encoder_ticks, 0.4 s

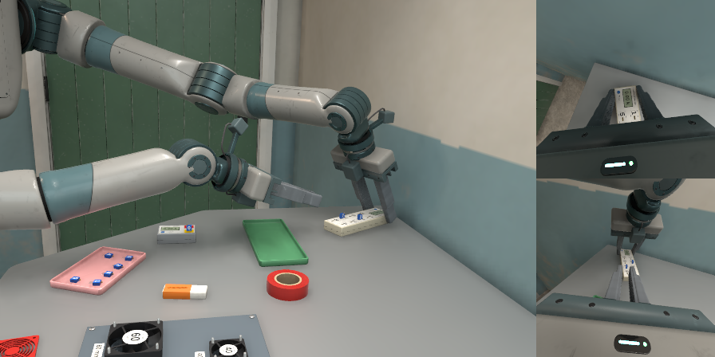R joints 50 -4 -58 69 -141 30 0, 752 287 73, 53 78 -34, 83 -56 0, 15. L joints 70 21 -58 39 30 -85 -99, 853 437 22, 20 46 -87, 92 -40 0, 50. Torso joints 726. Camera 1075 -509 332, -45 86 -25, 88 47 4
2614,2001,1389,2831,441,2394,2051,15,2843,2286,1390,2497,2385,1085,919,50,726

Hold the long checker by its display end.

2615,1978,1380,2775,450,2359,2032,15,2806,2328,1386,2655,2395,1050,904,39,726
